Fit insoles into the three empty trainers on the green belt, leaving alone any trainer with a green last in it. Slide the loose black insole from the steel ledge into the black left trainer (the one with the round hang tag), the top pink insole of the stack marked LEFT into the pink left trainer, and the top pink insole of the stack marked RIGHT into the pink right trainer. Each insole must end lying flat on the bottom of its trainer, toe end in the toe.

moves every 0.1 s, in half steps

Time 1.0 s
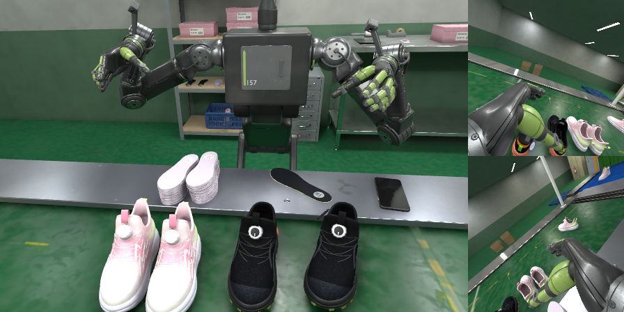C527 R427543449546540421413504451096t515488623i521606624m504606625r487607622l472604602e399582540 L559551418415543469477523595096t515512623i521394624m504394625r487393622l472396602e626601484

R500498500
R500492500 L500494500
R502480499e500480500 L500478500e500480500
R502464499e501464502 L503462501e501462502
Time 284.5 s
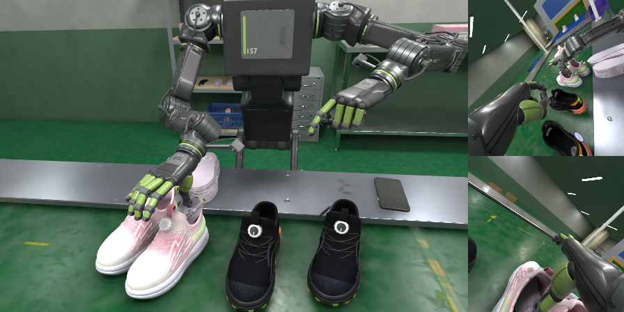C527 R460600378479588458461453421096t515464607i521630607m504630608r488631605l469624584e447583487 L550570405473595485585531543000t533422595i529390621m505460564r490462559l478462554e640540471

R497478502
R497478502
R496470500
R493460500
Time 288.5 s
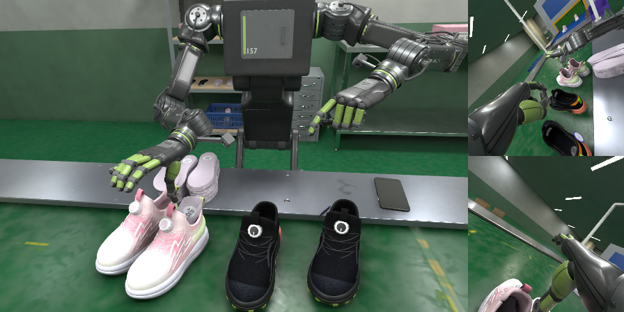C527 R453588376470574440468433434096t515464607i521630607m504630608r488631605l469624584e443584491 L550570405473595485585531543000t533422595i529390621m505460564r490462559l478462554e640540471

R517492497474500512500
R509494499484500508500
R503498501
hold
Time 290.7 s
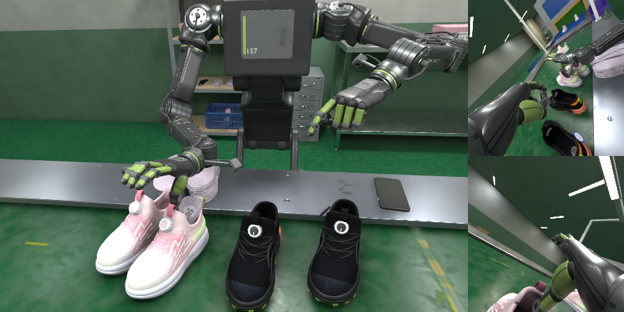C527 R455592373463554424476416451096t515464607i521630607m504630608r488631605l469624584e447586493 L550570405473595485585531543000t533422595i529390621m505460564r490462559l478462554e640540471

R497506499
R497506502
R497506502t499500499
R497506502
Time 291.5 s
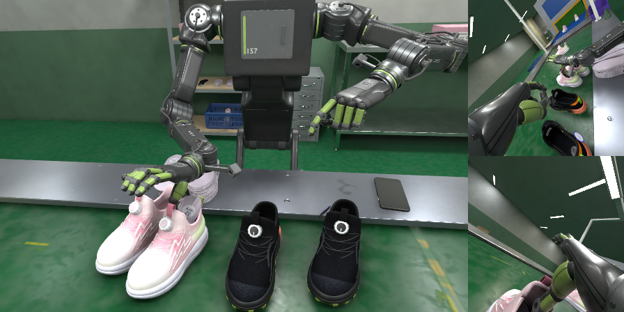C527 R455595373463554424476416451096t516464606i521630607m504630608r488631605l469624584e447586493 L550570405473595485585531543000t533422595i529390621m505460564r490462559l478462554e640540471

R497510502
R498510501
R499508503
R499508503
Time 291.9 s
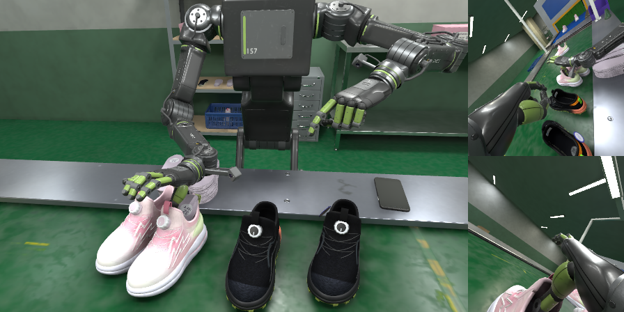C527 R455597373463554425476416451096t515464606i521630607m504630608r488631605l469624584e448586493 L550570405473595485585531543000t533422595i529390621m505460564r490462559l478462554e640540471

R498508504
R497504502
hold
Rt499499500
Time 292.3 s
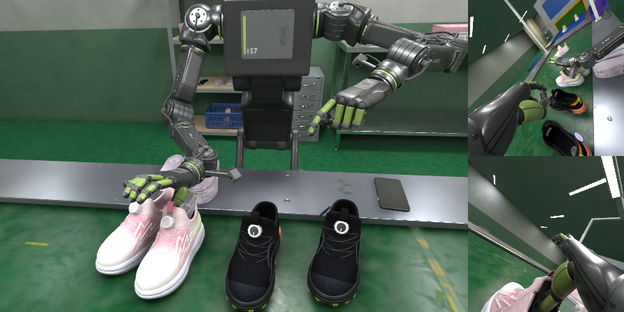C527 R455599373463555425476416451096t515463606i521630607m504630608r488631605l469624584e448587493 L550570405473595485585531543000t533422595i529390621m505460564r490462559l478462554e640540471

hold
hold
R498490501503500498500t497500500
R500482500510500496500
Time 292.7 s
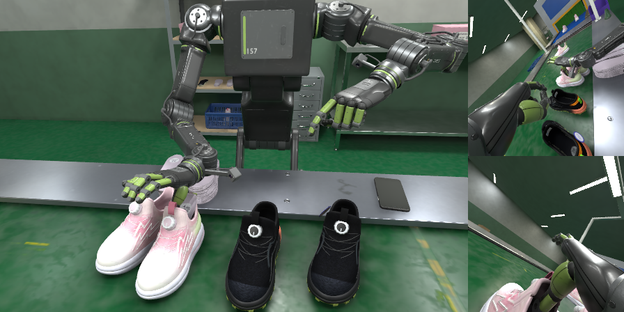C527 R454598373464557426475418449096t514463606i521630607m504630608r488631605l469624584e448587493 L550570405473595485585531543000t533422595i529390621m505460564r490462559l478462554e640540471

R503478501511500495500t500501500
R503478501510500496500
R505472504
R504468507t501500500
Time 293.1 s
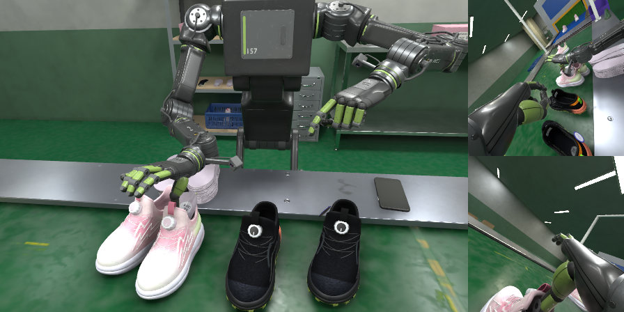C527 R456593373465561429473421445096t514464606i521630607m504630608r488631605l469624584e448586492 L550570405473595485585531543000t533422595i529390621m505460564r490462559l478462554e640540471

R504466510
R501468509
R500480507
R499492503
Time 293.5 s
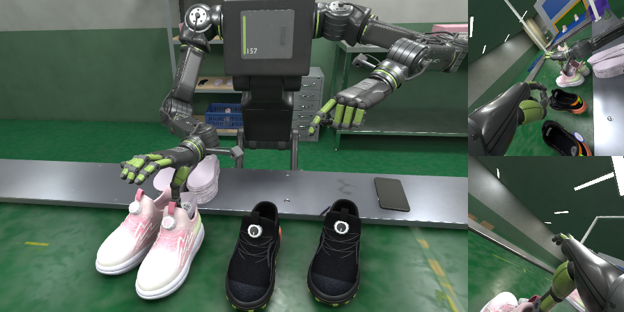C527 R456588374465561429473421445096t515464606i521630607m504630608r488631605l469624584e447586492 L550570405473595485585531543000t533422595i529390621m505460564r490462559l478462554e640540471

hold
hold
R500512500
R501522494
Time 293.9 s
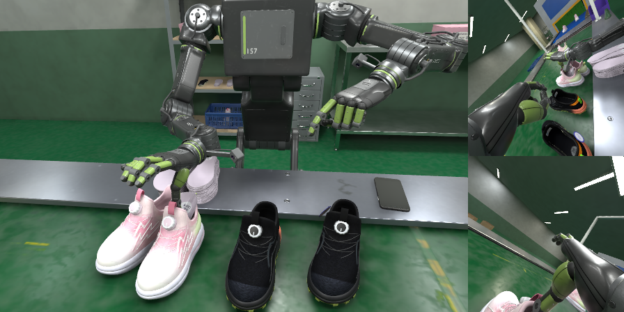C527 R457590374465561429473421445096t515464606i521630607m504630608r488631605l469624584e448586492 L550570405473595485585531543000t533422595i529390621m505460564r490462559l478462554e640540471

R501518487
R501502483
R502498480
R502498477
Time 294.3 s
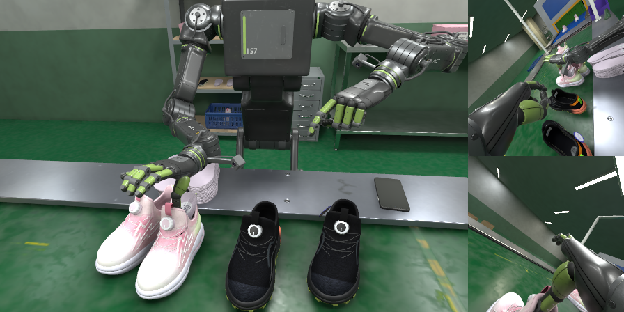C527 R457591369465561429473421445096t515463606i521630607m504630608r488631605l469624584e450585489 L550570405473595485585531543000t533422595i529390621m505460564r490462559l478462554e640540471

R501498478
R501498478
R501496478
R501498478
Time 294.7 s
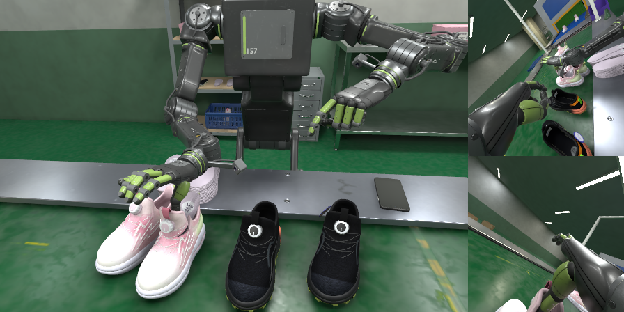C527 R458591364465561429474421445096t514463606i521630607m504630608r488631605l469624584e453583485 L550570405473595485585531543000t533422595i529390621m505460564r490462559l478462554e640540471

R501500478
R500500481
R500498488t501500501
Rt502500501
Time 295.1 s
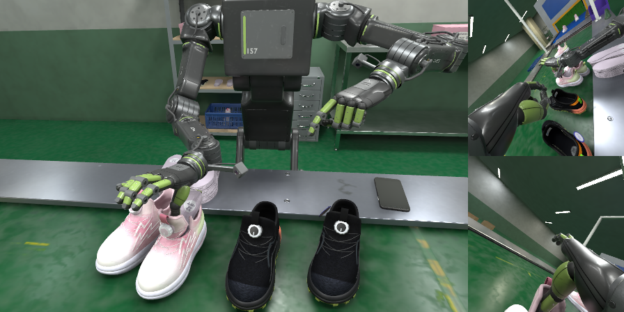C527 R458591360465562429473421444096t514463606i521630607m504630608r488631605l469624584e455580481 L550570405473595485585531543000t533422595i529390621m505460564r490462559l478462554e640540471

hold
hold
Rt501500500
hold
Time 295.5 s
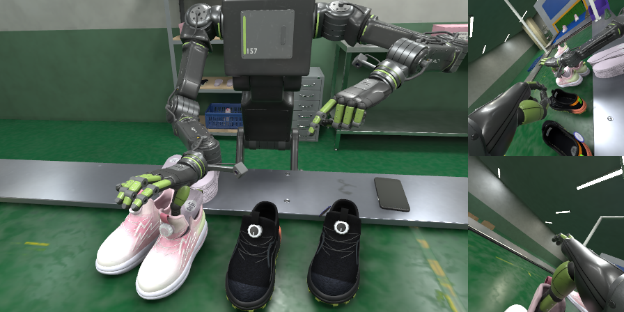C527 R458591360465562429473421444096t515463607i521630607m504630608r488631605l469624584e455580481 L550570405473595485585531543000t533422595i529390621m505460564r490462559l478462554e640540471

R497500502499500498500t500501500
R489502505507500496500t500501499e489494497
R481504507515498493500
R478504509518498491500t501500500
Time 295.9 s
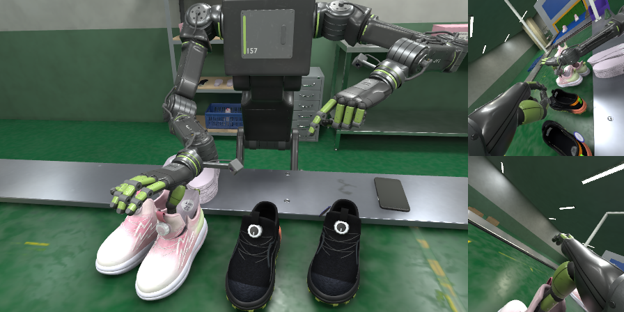C527 R456592361469568434471427438096t515464606i521630607m504630608r488631605l469624584e452580481 L550570405473595485585531543000t533422595i529390621m505460564r490462559l478462554e640540471

R479504511518496491500
R480502513518496491500
R480502513518496491500
R484500508511498495500
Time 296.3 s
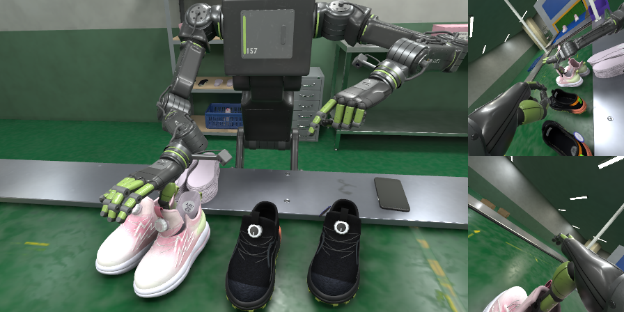C527 R452594364475578443469438428096t516464606i521630607m504630608r488631605l469624584e448579482 L550570405473595485585531543000t533422595i529390621m505460564r490462559l478462554e640540471

R493498504503500498500
hold
hold
R500506500512502504500
